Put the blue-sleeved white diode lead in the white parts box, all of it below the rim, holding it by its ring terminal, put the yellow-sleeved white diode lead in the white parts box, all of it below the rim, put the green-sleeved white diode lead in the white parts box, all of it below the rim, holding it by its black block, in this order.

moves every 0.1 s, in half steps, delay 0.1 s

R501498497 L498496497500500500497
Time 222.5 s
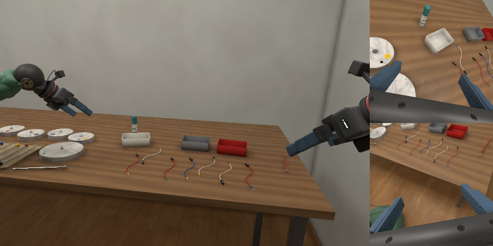C517 R566550370465567565588499548110e565590237 L407569490557568546575479438110e260573434

L506498499500498500500
L516500500501496502488
L522502498501494502500
R500498496 L521502496501494502500
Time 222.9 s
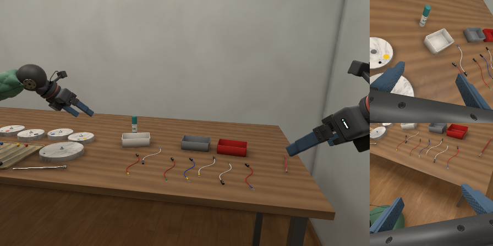C517 R567550370465567565588500548110e565590237 L409570491556568547577479439098e260568436

L515502498501494502500
L507500500501494502500
L505500501501494502500
L509498499500494500500e523290500
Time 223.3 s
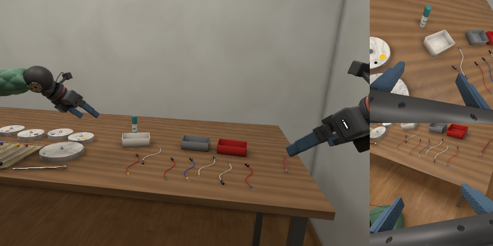C517 R566550370465567565588500548110e565590237 L413571491553569550580481443098e260547439

L514500496500496500500e539322502
R501498497 L514502496501496502500e542378507
L515504498501496502500e541428513
L522504501501492502488e556422520
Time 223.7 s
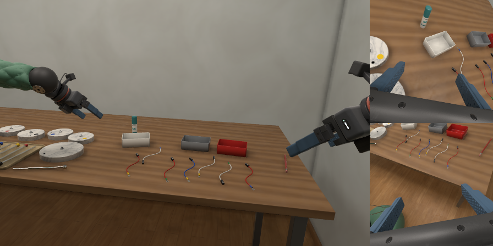C517 R567550370465567565588500548110e565590237 L416572491550569552582481446098e265514439

L534508503499488503500e588390526
L548512501500486504500e616374530
L554512500501484506487e623396533
L560514503503482505500e631422538
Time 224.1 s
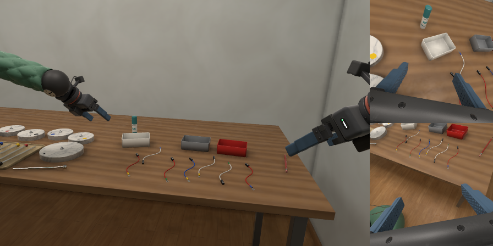C517 R566550370465567565588500548110e565590237 L424575492544570556587484453076e279495443

L569518505503478505500e645438543
L577520507501474506488
L589524507501472506500
L596524507502470508488
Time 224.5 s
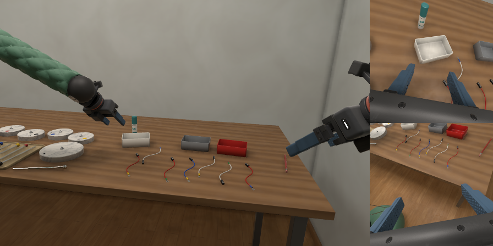C517 R567550370465567565588500548110e565590237 L439579494530571563594488468062e307481450

L597524506502468508500e697476523
L595524506504470507490e670518530
L587526505504472507500e638556538
L577528507501474506493e621566534
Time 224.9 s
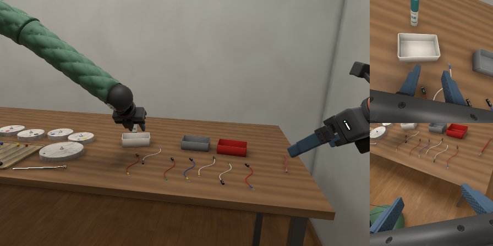C517 R567550370464567565588500548110e565590237 L460586496511571570599494490040e344476456

L568528508501476506500e618556522
L561526505503480505494e606548513
L553524503502484503500e592546509
L543520505502486503500e571554513
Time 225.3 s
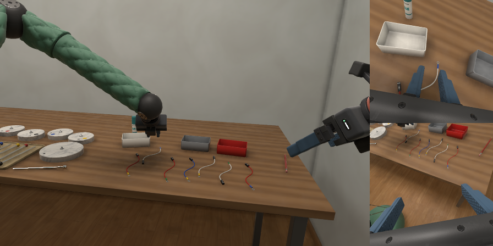C517 R567550370465567565588500548110e565590236 L475592497496570571600499506027e365486460

L528512504501490502500e546550514
L514508503500494500500e529544513
hold
hold
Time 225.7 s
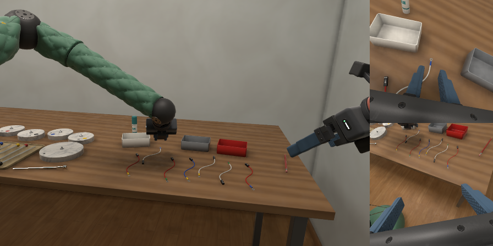C517 R567550370465567565588500548110e565590236 L481595498491570571599500513027e374494463

hold
hold
hold
hold
L496496500
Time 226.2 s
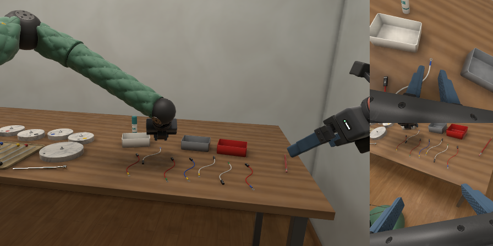C517 R567550370465567565588500548110e565590236 L481595498491570571599500513027e374495463

R497496499
hold
L497496499
hold
hold
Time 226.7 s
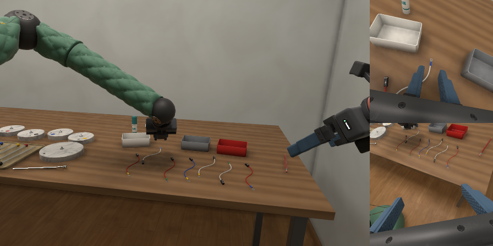C517 R567550370464567565588500548110e565590236 L480594498491570571599500513027e374494463

L496502505
L495510515
L493524527500502500500
L493538539
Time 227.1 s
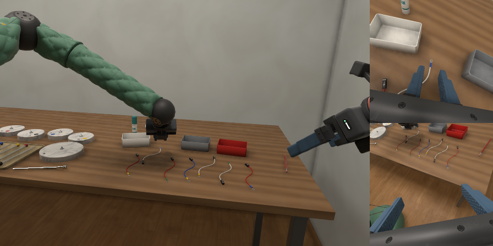C517 R567550369465567565588500548110e565590236 L480596500491570571599500513027e374495463

L492544545
L493540542500502500500
L495532531
L495524519
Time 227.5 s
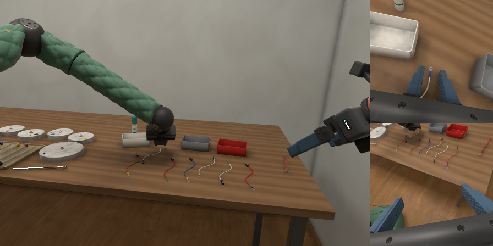C517 R567550370465567565588500548110e565590236 L479605509492570571599500511027e374500465

L496516509
L496508505
hold
hold
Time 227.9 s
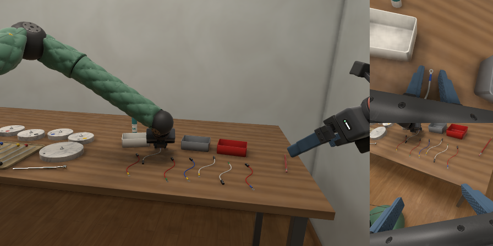C517 R567550369465567565588500548110e565589236 L479609511492570571599500511027e375502465

L497498499502500499472
hold
L497498499500500500500
hold
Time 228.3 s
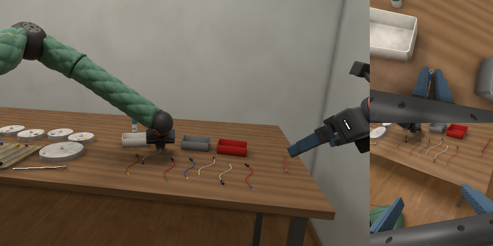C517 R567550370464567565588500548110e565590236 L479609510492570571599500511004e375503465

hold
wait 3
L498494501
L498488501
L497476499500502500500
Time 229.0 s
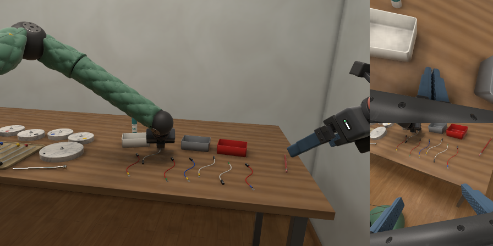C517 R567550370464567565588500548110e565590236 L479608511492570571599500511003e375502465

L496462498500506500500
L496442498500512500500
L495426499500516500500
R496496500 L495408499499520498500e461468493
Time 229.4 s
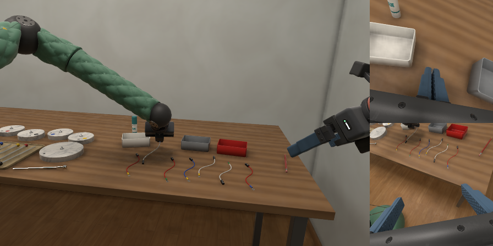C517 R567550370464567565588500548110e565589236 L479600510496570572600500505003e372498464

L493396497499524498500e448464492
L493392497500528500500e445466491
L493388497500528500500e444468489
L493398500500530500500e445476491
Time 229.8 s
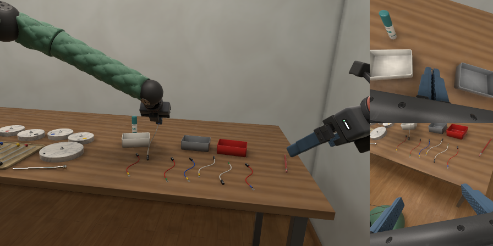C517 R567550370465567565588500548110e565590236 L478579510509570571599500487003e359489462

L492412502500532500500e445486494
L491430508500534500500
L489446513499534498500
L485466518499536498500
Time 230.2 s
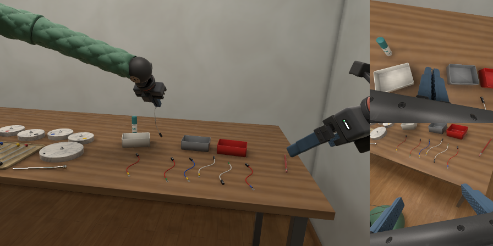C517 R567550370464567565588500548110e565590236 L477562511525570567593500465003e344484460

L485480521500538500500
L483490522500538500500e456532508
L483494522500538500500e457536510
L482496525499540498500e461536509
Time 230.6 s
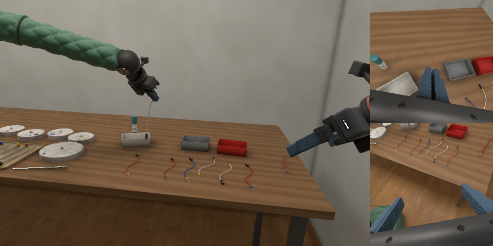C517 R567550370465567565588500548110e565590236 L474558515542570558581500441003e331487460

L483494522499540498500e467532508
L484494519498538501500e476530507
L484494517500534500500
L489494513500528500500
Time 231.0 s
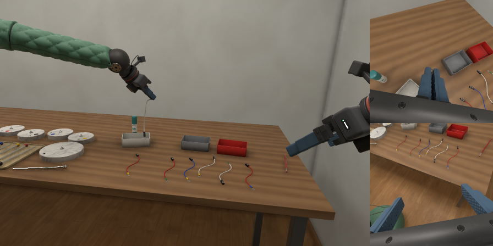C517 R566550370465567565588500548110e565590236 L471557520556571543561500421003e321493461

L490494511500520500500
L493494504500514500500
L494496501500510500500
hold
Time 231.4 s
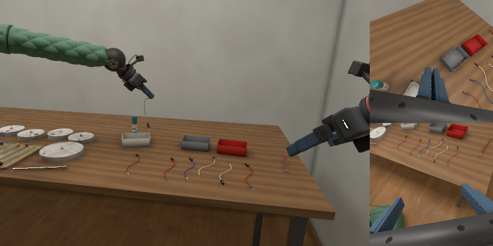C517 R567550370465567565588500548110e565590236 L469557522562571535550500413003e317498461

hold
hold
hold
hold
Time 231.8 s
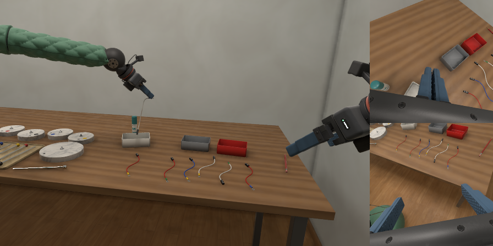C517 R566550370465567565588500548110e565590236 L469557522562571534549500413003e316498461

L500496496
L501496495
hold
hold
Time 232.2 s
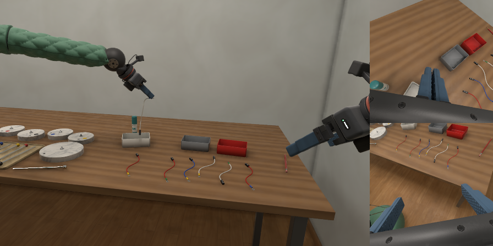C517 R567550370465567565588500548110e565590236 L469557522562571534549500413003e316498461

hold
hold
hold
hold
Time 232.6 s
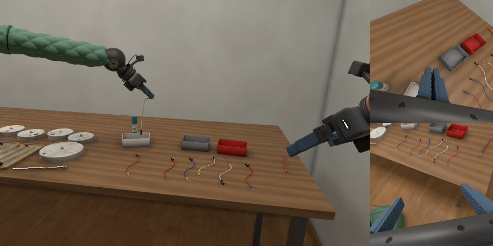C517 R567550370465567565588500548110e565590236 L469557522562571534549500413003e316498461

hold
hold
hold
hold
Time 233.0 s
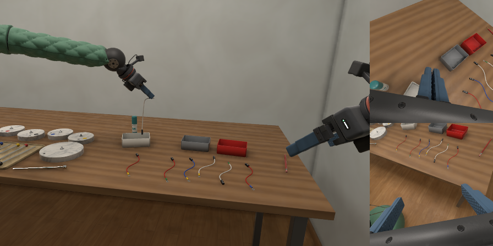C517 R567550370465567565588500548110e565590236 L469557522562571534549500413003e316498461

hold
hold
hold
hold
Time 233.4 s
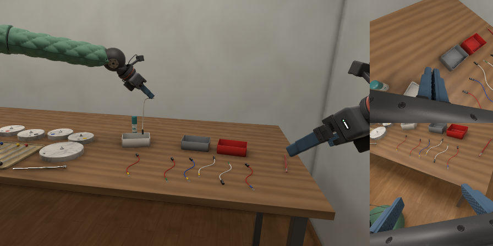C517 R567550370465567565588500548110e565590236 L469557522562571534549500413003e316498461

hold
hold
hold
hold
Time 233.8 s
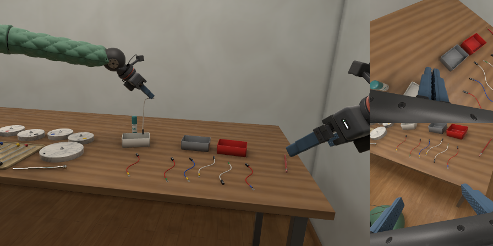C517 R567550370465567565588500548110e565590236 L469557522562571534549500413003e316498461

hold
hold
hold
hold
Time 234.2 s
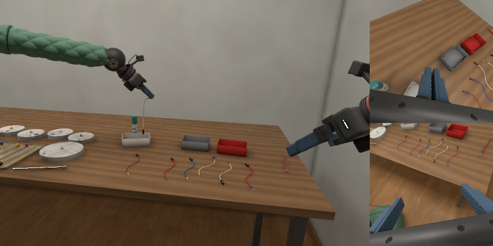C517 R567550370465567565588500548110e565590236 L469557522562571534549500413003e316498461

hold
L499504498
L500516500
L498534501
L496546500e522500505
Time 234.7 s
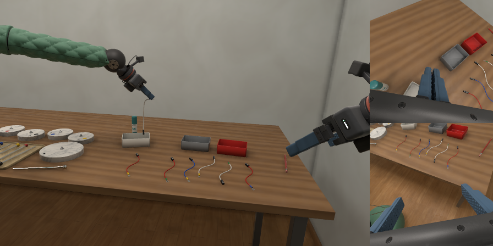C517 R567550370465567565588500548110e565590236 L470559522562571534549500413003e317499461

L482550497e513494502
L465544493e495500499
L445536487e468518498
L433530482
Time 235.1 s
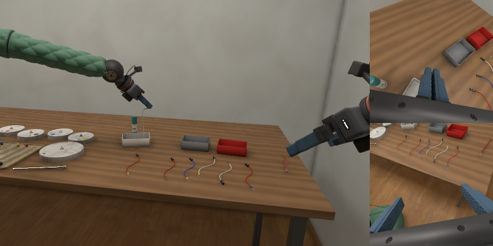C517 R567550370464567565588500548110e565590236 L466569522562571535549500413003e315498461

L429528483
L431534483
L437542485498500501500
L450544486499500503500
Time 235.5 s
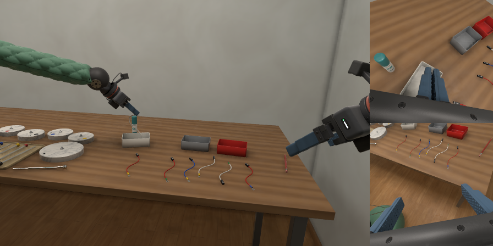C517 R566550370465567565588499548110e565590236 L452576519562570535549500413003e302505459

R501498497 L468548489498500504500
L489546493498500504500e518512510
L515542498498500504500e551490518
L537538503499500505500e583460522
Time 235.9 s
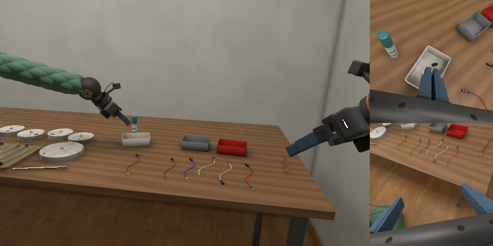C517 R566550370465567565588499548110e565590236 L445587517561572533549500413003e297510458

L550534505499500505500e599456524
L551536507498500504500e596472523
L541536506498500504500e589480519
L530538507e587476515
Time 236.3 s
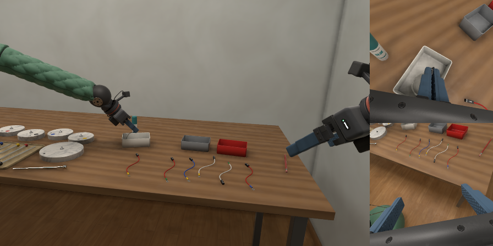C517 R567550370464567565588500548110e565590237 L454595518558575532549500413003e312503462

R498496497 L523534507e571486513
L516530507
R497498499 L508524505
L504510502
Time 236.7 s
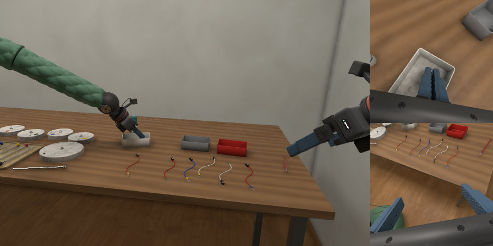C517 R567550370465567565588500548110e565590236 L459604520557576532548500413003e323500464

L500502500
hold
L499498498
hold
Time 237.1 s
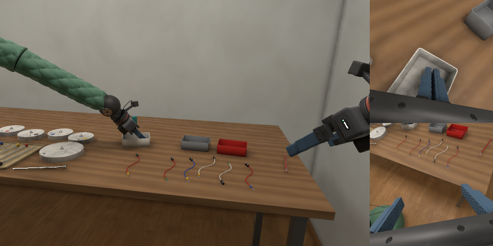C517 R567550370465567565588500548110e565590236 L460605521557576532548500413003e325501464

R501498497
hold
hold
L497496499
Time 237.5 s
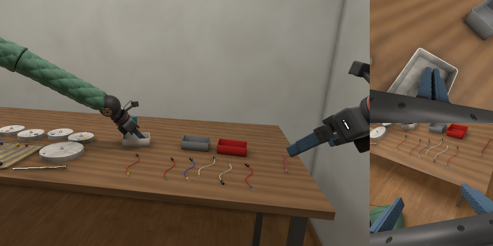C517 R567550370465567565588500548110e565590236 L460605521557576532549500413003e325501464

hold
hold
hold
hold
